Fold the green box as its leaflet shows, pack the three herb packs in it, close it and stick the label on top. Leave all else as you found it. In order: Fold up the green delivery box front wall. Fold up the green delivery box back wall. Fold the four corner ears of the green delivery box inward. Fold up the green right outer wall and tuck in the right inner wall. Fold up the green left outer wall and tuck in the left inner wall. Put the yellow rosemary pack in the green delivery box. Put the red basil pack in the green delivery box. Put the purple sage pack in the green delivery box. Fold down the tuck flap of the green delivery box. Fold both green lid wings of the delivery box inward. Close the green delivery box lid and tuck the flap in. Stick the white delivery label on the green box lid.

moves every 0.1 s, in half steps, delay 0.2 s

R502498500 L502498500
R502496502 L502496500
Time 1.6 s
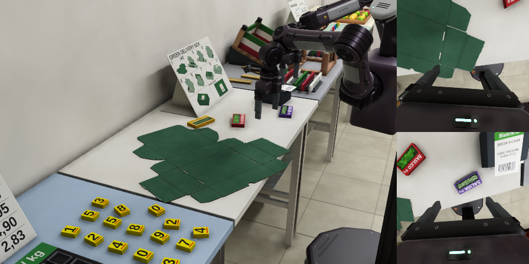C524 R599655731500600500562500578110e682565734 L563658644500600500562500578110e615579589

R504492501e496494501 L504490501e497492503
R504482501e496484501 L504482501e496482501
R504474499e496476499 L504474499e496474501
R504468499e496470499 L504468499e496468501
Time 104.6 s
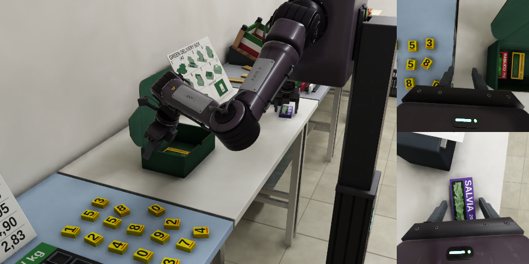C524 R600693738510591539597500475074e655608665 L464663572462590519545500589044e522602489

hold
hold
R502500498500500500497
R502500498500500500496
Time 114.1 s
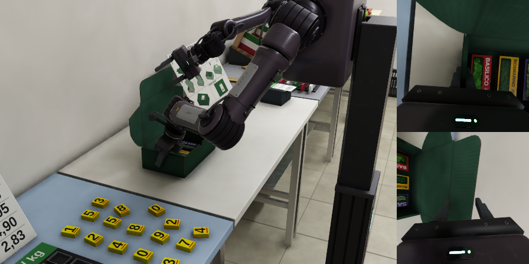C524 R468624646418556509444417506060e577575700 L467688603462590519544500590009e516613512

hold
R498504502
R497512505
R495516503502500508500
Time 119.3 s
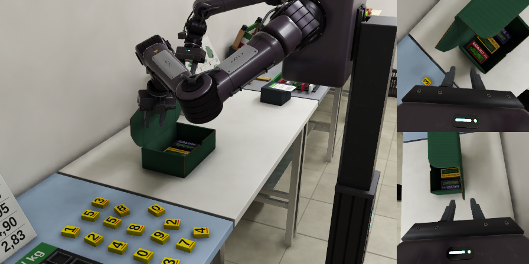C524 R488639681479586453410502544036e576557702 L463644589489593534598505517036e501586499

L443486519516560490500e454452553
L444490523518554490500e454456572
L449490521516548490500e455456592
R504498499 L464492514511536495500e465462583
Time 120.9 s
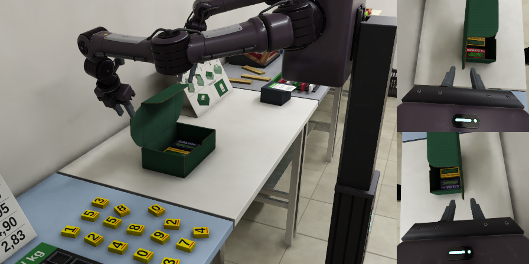C524 R488639681479586453410502544036e576557702 L445639595525586545589498455036e487569520

R503508493500500502496 L509508502500500502496
R501518485501500504500 L514518507503500503500
R500528480501500504500 L515528513503500503500e500506502
R497534478 L516534515
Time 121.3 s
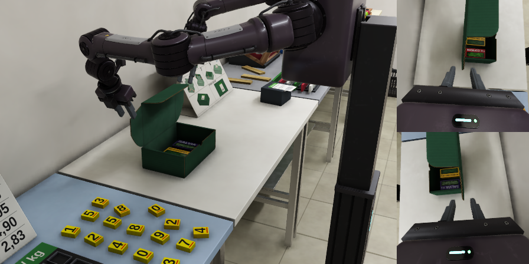C524 R487641680478586453410501544036e576558703 L446641596524586546589499455036e488570519

R496530482500500502496 L514528515500500502500
R495520489 L510522510500500502496
R501510494500500500496 L505508505
L504502501500500500496
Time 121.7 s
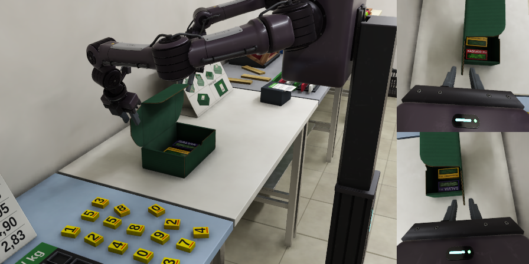C524 R486648676477585454410499544028e575562702 L448648599523586546589501455028e488572519

hold
R502498500500500502496 L503498497500500500496
R502498500
R504498499500500500496 L504498499500500500496
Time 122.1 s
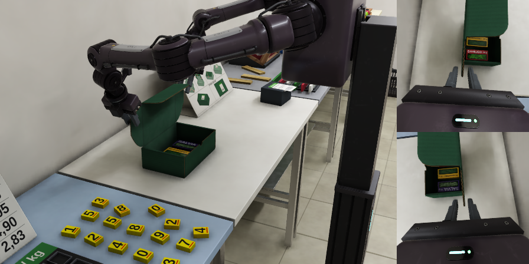C524 R486648676476585454410499544020e575562702 L448648599523586546589501455020e488572519

L504498499
R502498500500500500496 L504498499500500500496
hold
R503498497500500500497 L504498499500500500497
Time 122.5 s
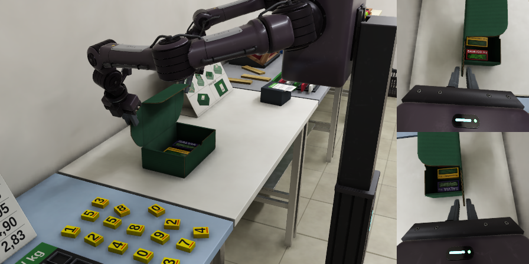C524 R486648676476585454410499544012e575562702 L448648599523586546589500455012e488572519

hold
R504498499500500500497 L504498499500500502497
hold
L504498499500500500500
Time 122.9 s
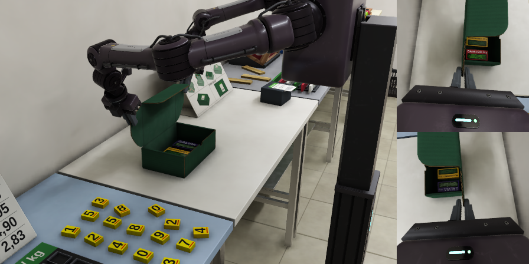C524 R486648676476585454410499544002e575562702 L448648599523586546589501455002e488572519

hold
L504498499500500500497
hold
hold
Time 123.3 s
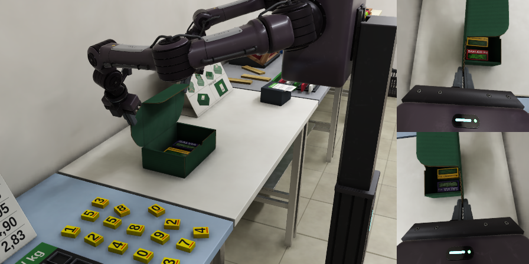C524 R486648676476585454410499544002e575562702 L448648599523586546589501455001e488572519

L503498497500500500506
hold
L503498495
hold
R506496499
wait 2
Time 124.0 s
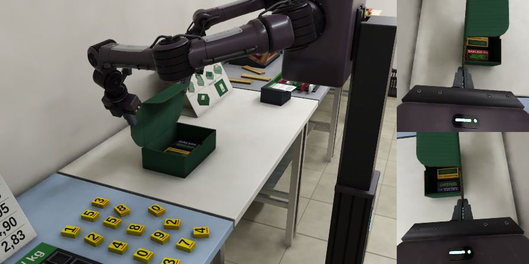C524 R486648676476585454410499544002e575562702 L448648599523586546589501455002e488572519

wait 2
R505498497500514500500 L505498497500486500500
R507498494500530502500 L509498496500470502500
R510498492501544504500 L514498497503456503500
R510496488501554504500 L514496499503446503500
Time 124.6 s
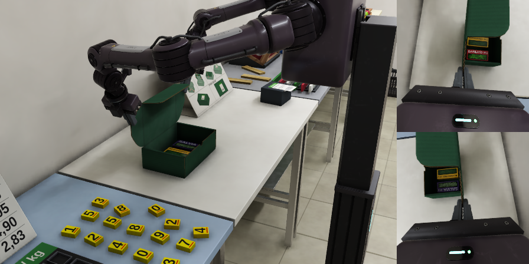C524 R486648676473586456414499551002e579563704 L448648599520586548592500461002e490574514

R505498487499558504500 L515498505505442503500
R501500485499558504500e526512507 L514498509505440503500
R498500484499558504500 L513500513504440501500
R498500480499558504500 L512500516504442501500
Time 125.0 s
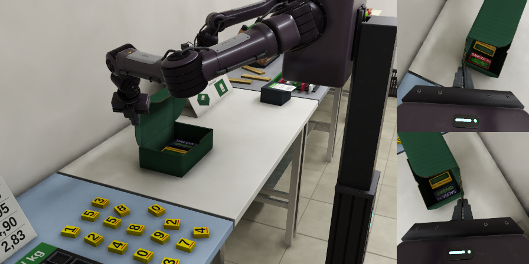C524 R488648673455585472442496581002e590567707 L451648599496585553600503501002e497578500

R495502479497558505500 L512502518507442503500e506512499
R493502479497556505500 L513502520507442503500
R489502478497556505500 L511502522506442501500
R485502477497558505500 L510502525506444501500
